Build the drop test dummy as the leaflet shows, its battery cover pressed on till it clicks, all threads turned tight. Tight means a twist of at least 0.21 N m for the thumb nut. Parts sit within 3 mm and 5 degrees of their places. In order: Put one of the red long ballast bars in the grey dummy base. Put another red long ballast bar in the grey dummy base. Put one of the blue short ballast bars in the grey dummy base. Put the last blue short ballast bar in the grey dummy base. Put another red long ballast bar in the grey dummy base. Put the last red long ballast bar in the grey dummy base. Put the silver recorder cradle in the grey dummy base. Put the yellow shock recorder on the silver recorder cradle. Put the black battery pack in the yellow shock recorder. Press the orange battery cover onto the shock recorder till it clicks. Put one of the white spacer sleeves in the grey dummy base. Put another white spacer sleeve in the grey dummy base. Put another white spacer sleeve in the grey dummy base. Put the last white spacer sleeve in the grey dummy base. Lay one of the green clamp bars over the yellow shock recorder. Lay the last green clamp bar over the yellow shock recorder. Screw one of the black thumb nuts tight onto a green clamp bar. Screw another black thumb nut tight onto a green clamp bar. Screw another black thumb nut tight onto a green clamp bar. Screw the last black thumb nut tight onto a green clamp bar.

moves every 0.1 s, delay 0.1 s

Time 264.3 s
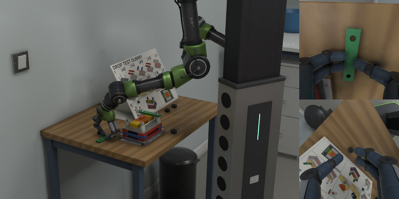C520 R551662819499600500538500408022t500480646i512519646m488519647e629630761 L455712715500600500420500560012t500515629i512486631m488486631e551628709

L494458517500523500500
L494460530500531500500
L496465541500534500500
L499472552500535500500
L503474558501535499500
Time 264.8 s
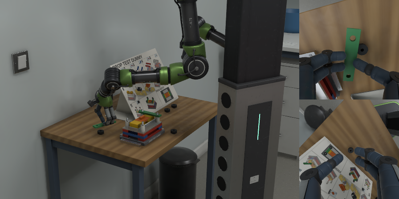C520 R551661819499600500538500408022t500480646i512519646m488519647e629630761 L453698724499600500441500581012t500515629i512486631m488486631e549628708

L512472558501533499500
L523467552501531499500
L537462537501529499500
L548459522501529499500
L555463509500530499500
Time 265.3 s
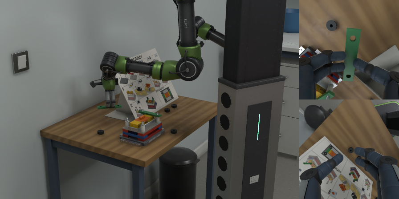C520 R551662819500600500538500408022t500480646i512519646m488519647e629630761 L458686746500600499484501599012t500515629i512486631m488486631e545629704

L557471502500532499500
L551485500500534499500
L543497501500534499500
L530507502500530499500
L520511503500524499500
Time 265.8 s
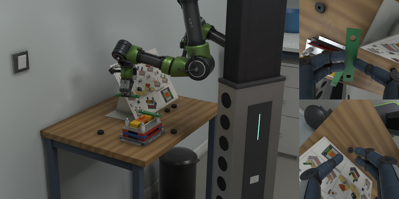C520 R551661819499600500538500408022t500480646i512519646m488519647e629630761 L479675748500600499529501596012t500515629i512486631m488486631e554627699

L510509503
L505505502500507499500
hold
hold
hold
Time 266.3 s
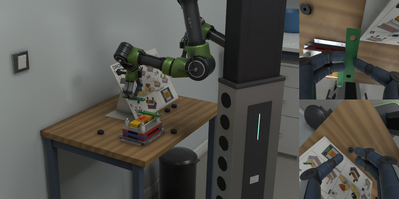C520 R551662819499600500538500408022t500480646i512519646m488519647e629630761 L484679749500600499549501587012t500515629i512486631m488486631e554627698

B500500501
B500500508
B500500521
B500500536
B500500549
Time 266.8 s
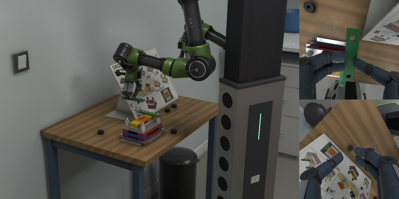C520 R547662818499600499542500409022t500480646i512519646m488519647e628630762 L483679745501600499545501589012t500515629i512486631m488486631e554627697

B500501560
B500501569
B500500574
B500500575
B500501573
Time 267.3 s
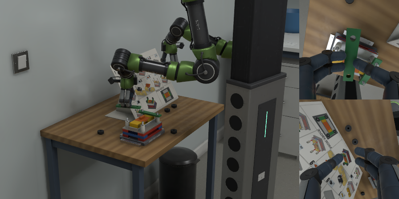C520 R524662804500600499562500422022t500480646i512519646m488519647e617630769 L479679719501600499523501597012t500515629i512486631m488486631e559627690

B500501567
B500500558
B500500547
B500500533
B500500518
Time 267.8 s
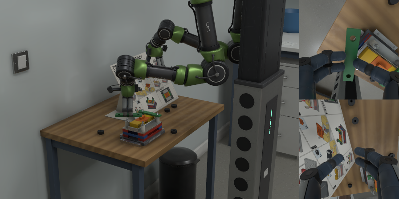C520 R507662788500600499577500436022t500480646i512519646m488519647e605630773 L481679695501600499502501600012t500515629i512486631m488486631e566627683

hold
hold
L501500501500501500500 B500500500
L498501504500506500500
L495504509500513500500
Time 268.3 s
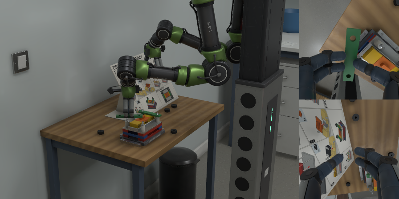C520 R506662787500600499578500438022t500480646i512519646m488519647e603630774 L482679693501600499501501600012t500515629i512486631m488486631e567627682

L491507517500521500500
L488510524500526500500
L484511529500529500500
L484511529501530500500
L487509524501527500500
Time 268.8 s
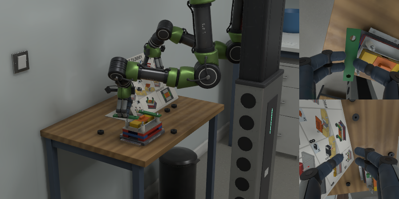C520 R506662787500600499578500438022t500480646i512519646m488519647e603630774 L477682702501600498532501595012t500515629i512486631m488486631e559629680

L491506518501521500500
L495503510500513500500
hold
hold
hold
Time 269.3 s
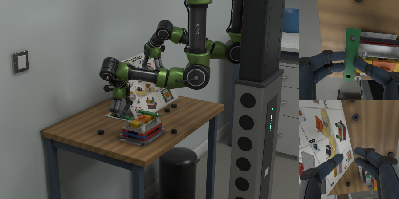C520 R506662787500600499578500438022t500480646i512519646m488519647e603630774 L473685708501600498554501584012t500515629i512486631m488486631e549630680

hold
L511500500
L520501501
L528502501
L529501501501500499500
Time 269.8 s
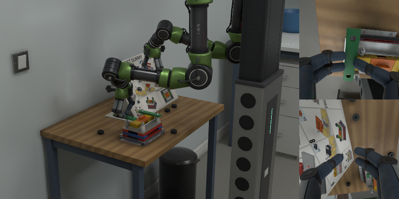C520 R506662787500600499578500438022t500480646i512519646m488519647e603630774 L477685708501600499554501584012t500515629i512486631m488486631e551629679

L528501501
L524501501
L516503501
L508504500
L503504500
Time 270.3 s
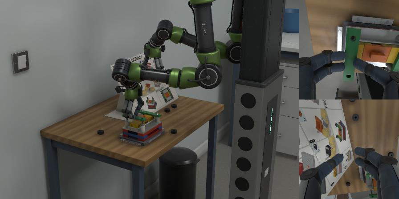C520 R506662787500600499578500438022t500480646i512519646m488519647e603630774 L486686708502600499554500584012t500515629i512486631m488486631e560628677

L501504499
L501505500
L501506500
L501508500
L501509499
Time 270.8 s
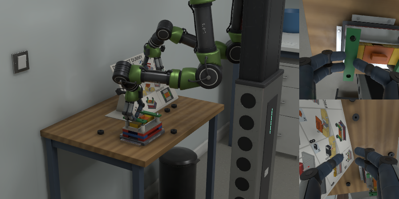C520 R506662787500600499578500438022t500480646i512519646m488519647e603630774 L486688708502600499554500584012t500515629i512486631m488486631e561628677

L501509499
L501507500t500489494i500508496m500510495
Lt500496498i500503499m500504499
Lt500501500i500499500m500499500
L502499500t500502500i500498500m500498500
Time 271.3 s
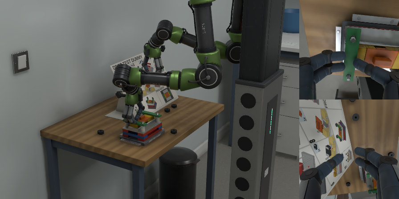C520 R506662787500600499578500438022t500480646i512519646m488519647e603630774 L486691708502600499554500584012t500516629i512486631m488486631e560628677

Lt500504500i500496500m500496500
Lt500505500i500494500m500494500
Lt500506500i500492500m500492500
Li500494500
Lt500503501
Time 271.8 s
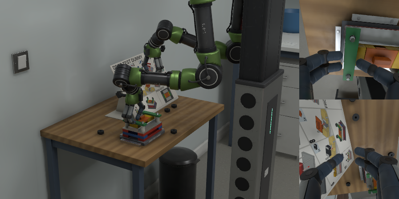C520 R506662787500600499578500438022t500480646i512519646m488519647e603630774 L486691708502600499554500584026t500522629i512479631m488479631e561628677

L501499499
L501492499
L499484500t500501500
L489477507500497500500
L475476515500493500500
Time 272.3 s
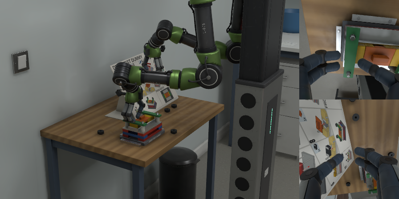C520 R506662787500600499578500438022t500480646i512519646m488519647e603630774 L486689708502600499554499584030t500524630i512477631m488477631e561628677

L459483518500485500500
L449493517500478500500
L446505517500473500500
L450513518500472501500
L464520516500476501500
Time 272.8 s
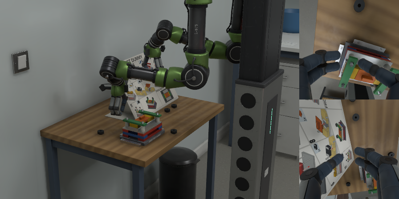C520 R506662787500600499578500438022t500480646i512519646m488519647e603630774 L468685715503600499530500595031t500524630i512477631m488477631e548630680

L480524511500482501500
L493520506
L499511502500495501500
hold
hold
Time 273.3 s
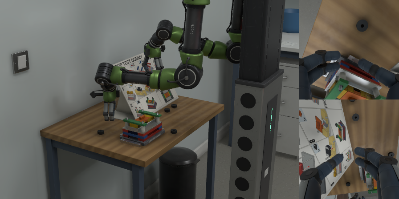C520 R506661787500600499578500438022t500480646i512519646m488519647e603630774 L461692719502600500511500599031t500524630i512477631m488477631e541630681

L501500500
hold
Lt500501501i500499501m500499501
Lt500512510i500489509m500489509
L501499500t500530517i500471516m500471516
Lt500541514i500457514m500457514
Lt500535506i500462506m500462506
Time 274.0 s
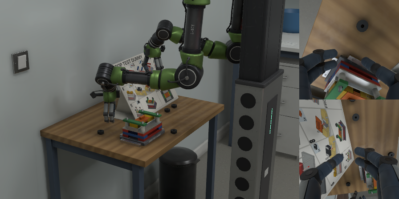C520 R506662787500600499578500438022t500480646i512519646m488519647e603630774 L461692719502600500510500599055t500537640i512465641m488465641e542630681

Lt500520501i500477500
Lt500511499i500490499m500491499
hold
Lt500503499
L499500501500498500500t500493500i500508500m500508500
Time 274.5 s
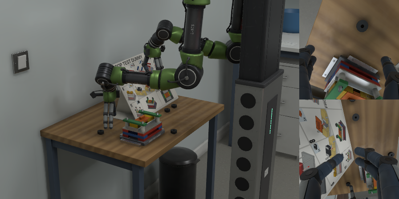C520 R506662787500600499578500438022t500480646i512519646m488519647e603630774 L461692719502600500510500599126t500575646i512426647m488426647e542630681

L495501504500493500500t500488500i500512500m500512500
L488503509499486501500i500511499
L481506514499480501500t500490499i500510499m500510499
L476507517498475501500t500490499i500511499m500510499
L473509519498473501500t500489500i500512500m500511500
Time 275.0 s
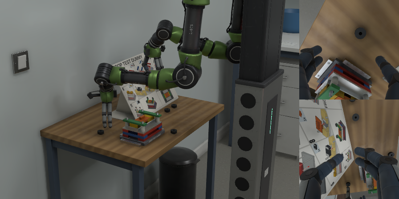C520 R506661787500600499578500438022t500480646i512519646m488519647e603630774 L456694722502600499494501600102t500560646i512441647m488441647e540630682

L475507518498475501500t500488500i500513500m500512500
L481505514499479502500t500488500i500513500m500512500
L488503509500485502500t500489500i500512500m500512500
L495501504500491501500t500488500i500512500m500512500
Lt500488500i500512500m500512500
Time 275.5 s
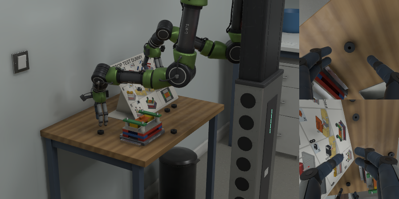C520 R506662787500600499578500438022t500480646i512519646m488519647e603630774 L447697728501600497464503593067t500543646i512460646m488459647e534629684

Lt500488500i500510500m500511500
Lt500495499i500504499m500504499
Lt500498500i500502500m500502500
L501500500t500495499i500504500m500504500
L501506499t500498500i500501500m500502500
L502514499t500493498i500505499m500505499
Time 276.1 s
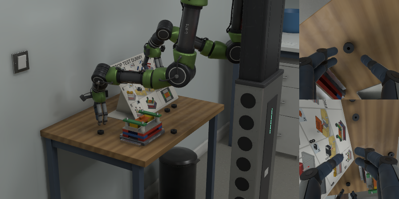C520 R506662787500600499578500438022t500480646i512519646m488519647e603630774 L447697728501600497462503592044t500531645i512471646m488470647e534629684

L502520499t500500501i500500501m500501500
L501522499t500501501i500500501
L501522500
L501520499t500501500
L501516500
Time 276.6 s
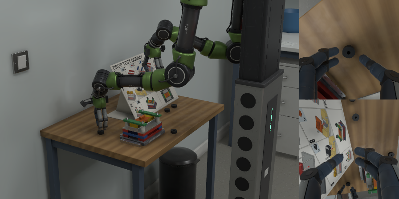C520 R506662787500600499578500438022t500480646i512519646m488519647e603630774 L447704728502600497462503592040t500529646i512472647m488472646e533629685

L501512500t500496500i500504500m500503500
L501507500t500495500i500506500m500510500
L501504500t500495500m500505500
Lt500495500i500506500m500505500
Lt500495500i500505500m500504500
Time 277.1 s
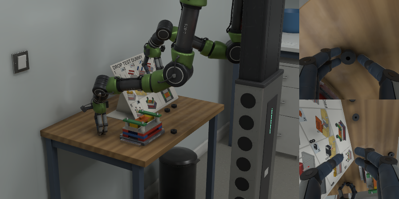C520 R506662787500600499578500438022t500480646i512519646m488519647e603630774 L447709728502600497462503592030t500525646i512477647m488478647e531629685

Lt500498499i500502499m500502499
Lt500490496i500508497m500508497
Lt500483493i500513495m500514495
Lt500480492i500515495m500516495
L505493501500503500500t500480492i500516494m500518494
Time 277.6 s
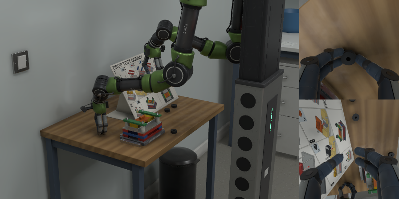C520 R506662787500600499578500438022t500480646i512519646m488519647e603630774 L447710728501600497462503592021t500519644i512482646m488481646e531629685

L511480505500507500500t500481492m500517494
L522470513500515500500t500483493i500514495
L537469522500524499500t500484493i500513495m500516494
L541476524500525499500t500484494m500515495
L531486517500518498500t500485494i500512496
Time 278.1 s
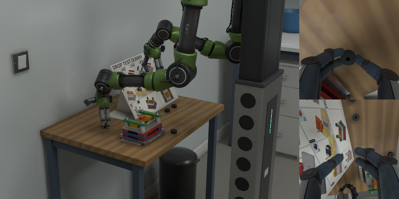C520 R506662787500600499578500438022t500480646i512519646m488519647e603630774 L453702732501600497475503597019t500518644i512483646m488481646e535629684

L516494508500509499500
hold
hold
Lt500486495m500514495
hold
